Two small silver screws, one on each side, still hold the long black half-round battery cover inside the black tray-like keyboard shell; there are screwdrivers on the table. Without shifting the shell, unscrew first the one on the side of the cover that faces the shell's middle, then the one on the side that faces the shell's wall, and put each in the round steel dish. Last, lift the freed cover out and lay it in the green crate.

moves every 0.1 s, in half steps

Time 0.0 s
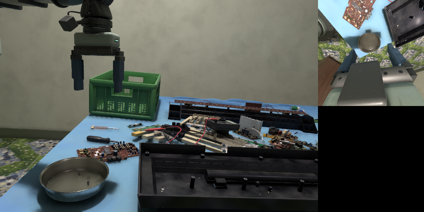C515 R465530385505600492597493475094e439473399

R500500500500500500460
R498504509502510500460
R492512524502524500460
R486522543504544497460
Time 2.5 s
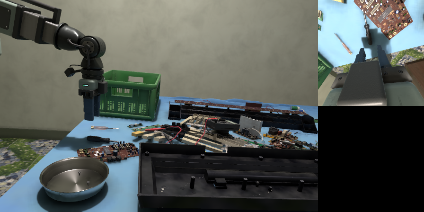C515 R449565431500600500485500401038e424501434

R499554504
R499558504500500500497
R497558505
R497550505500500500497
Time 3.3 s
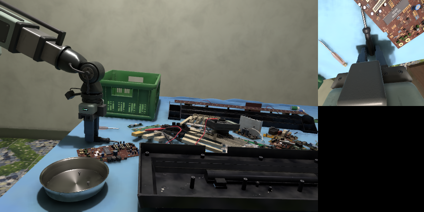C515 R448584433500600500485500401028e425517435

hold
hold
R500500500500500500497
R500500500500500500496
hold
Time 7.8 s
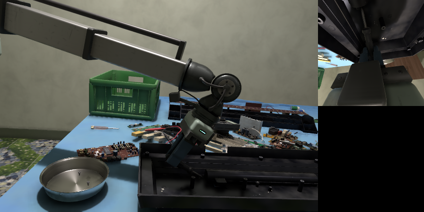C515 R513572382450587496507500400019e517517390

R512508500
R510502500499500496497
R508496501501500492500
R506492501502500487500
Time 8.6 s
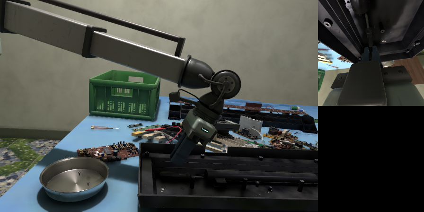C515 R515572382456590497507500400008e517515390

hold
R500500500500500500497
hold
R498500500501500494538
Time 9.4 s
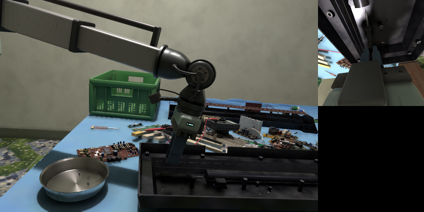C515 R513571382483599499507500400018e502510389

R488494500503500459500
R492496499503500473500
R496498501502500487500
hold
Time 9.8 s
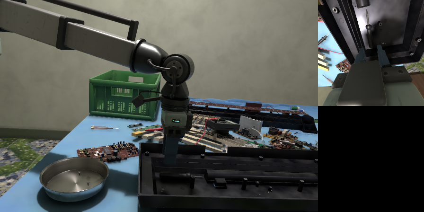C515 R511570382500600500507500400038e488508389

hold
hold
R498522500500504500497
R496542501500508500496
R496552501500510500500
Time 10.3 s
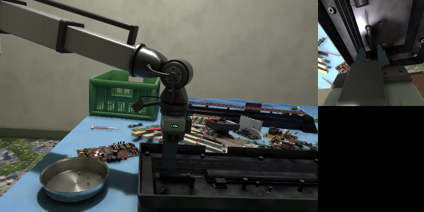C515 R511574382500600500504500400034e488512389

R498548500500508500497
R498544500500506500500
R500530500500502500497
R500516500
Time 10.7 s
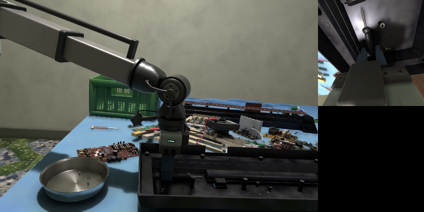C515 R511583382500600500500500400028e488519389

R500506500
hold
R500500500500500500497
R500500500500500500496
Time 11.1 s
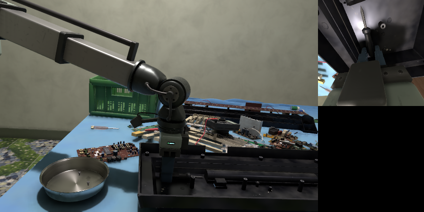C515 R511584382500600500500500400025e488520389

hold
R500500500500500500497
hold
R500500500500500500497
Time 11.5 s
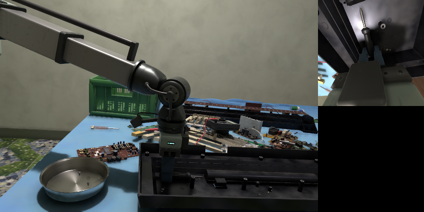C515 R511584382500600500500500400021e488520389

hold
hold
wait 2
R498480500
R496462501499500504500
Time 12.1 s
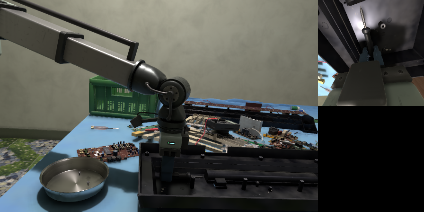C515 R510583382500600500500500400019e488519389

R494454499498498525500
R498460498498494545500
R502462498498492557500
R500466498498492557500
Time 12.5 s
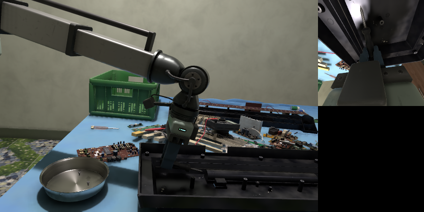C515 R510574382474596498504499400019e501513390

R500474498499496547500
R500480500500496535500
R500488500499498518500
hold
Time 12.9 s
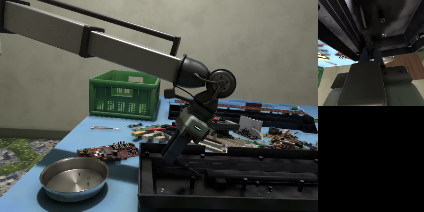C515 R510570382451587497507500400019e514515390

hold
hold
R506506499
R512510500
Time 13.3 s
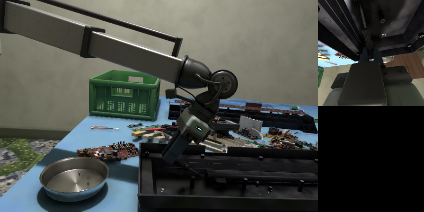C515 R510570381450587496506500400019e515515390

R516512501
R516512501
R514512501
R512510500
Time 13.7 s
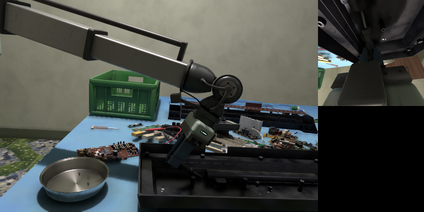C515 R513573382450587496506500400019e518517390

R508502501501500496500
R508496501502500491500
R508488501501500486500
R510486500501500484500
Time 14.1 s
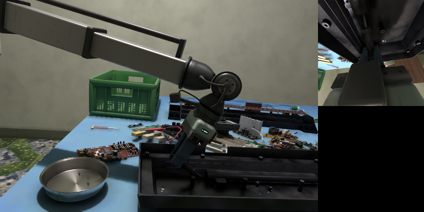C515 R515572382456590497506500400019e517516390

R513484502500500480500
R516484501502500477500
R516484501502500475500
R520484500501500473500
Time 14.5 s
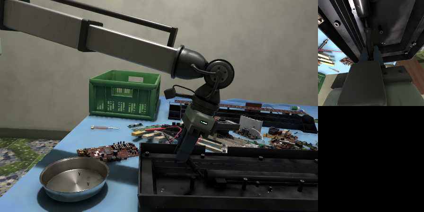C515 R518568382471596498506500400019e512509390

R521484502501500473500
R525486502501500471500
R525490502501500473500
R525492502501500473500
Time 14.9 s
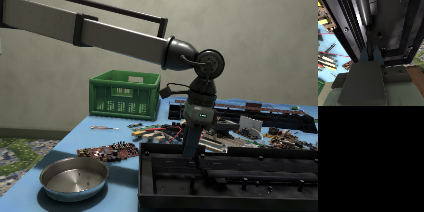C515 R523566382491600499506500400019e506505390

R527494501501500473500
R527496501501500473500
R525498502502500475500
R523500502502500477500
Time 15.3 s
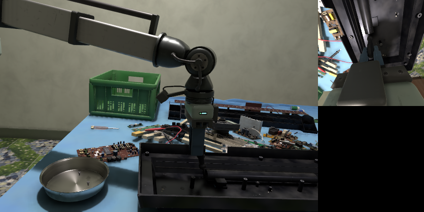C515 R529565383509600500506500400019e501503390

R518502501502500479500
R516504501501500484500
R513504502502500487500
R510504500501500492500
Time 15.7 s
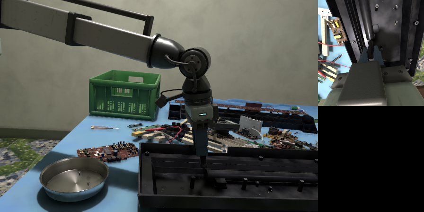C515 R531565383518598501506500400019e497504390

R504502499501500494500
hold
R500502500
hold
R500502500500500500491
R500502500500500500491
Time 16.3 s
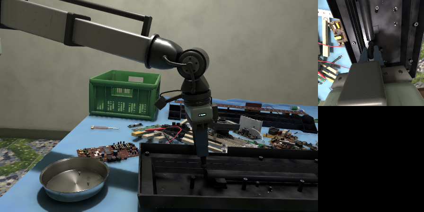C515 R532565383521598501506500400019e496505389

R500502500500500500491
hold
hold
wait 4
R502484500499500506500
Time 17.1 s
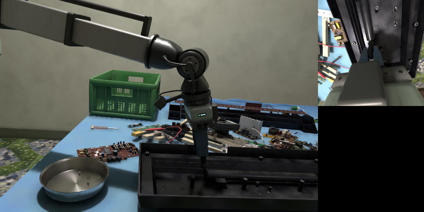C515 R532565383521598501506500400018e496505389

R504464499500500512500
R508448499499500514500
R516448499499504516500
R544462498501510514500
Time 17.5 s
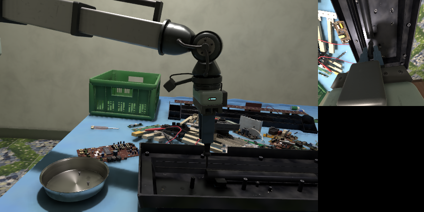C515 R535555383510599500504500400018e503496390

R574482494502518512500
R592494491502522510500
R600496490501526508500
R596498490501526508500
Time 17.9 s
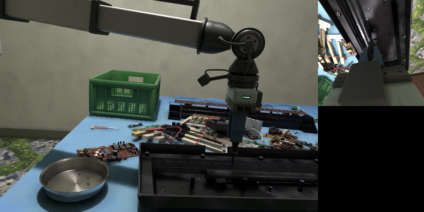C515 R554553381504600501488501401018e524493388

R594500491499524506500
R576504492499518506500
R560510495501514504500
R536518499500508502500
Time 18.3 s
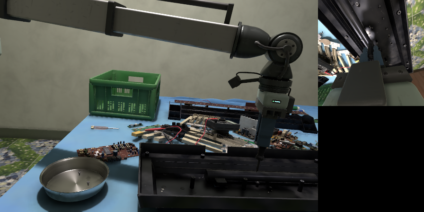C515 R568555380500600500476500403018e544494386

R516522501
R506516501
hold
hold
hold
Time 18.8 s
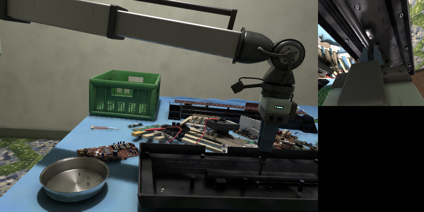C515 R570557380500600500475500403018e546497386

R500508500
R500516500500500498500
R500518500
R500514500
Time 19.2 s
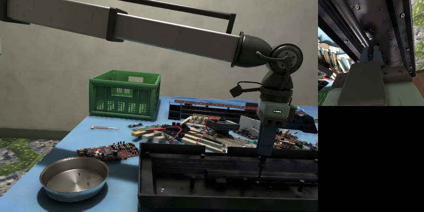C515 R570560380501600500475500403018e545499386

R500516500
R500518500
R500520500
R500526500500498500500
